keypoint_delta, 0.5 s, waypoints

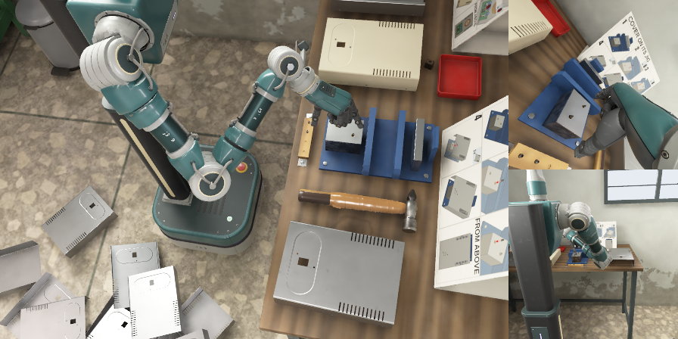R 71 1135 671, 6 96 -28, 97 -12 -19, 71, tips 15 -12 123, 15 104 124, 7 43 74, -10 40 66, -21 39 59. Base. Camera 1244, -11 89 44, 99 12 0

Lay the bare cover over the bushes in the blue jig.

R456500470569499483520484508t500518502i500487501m500500500r500500500l500500500 B500500500
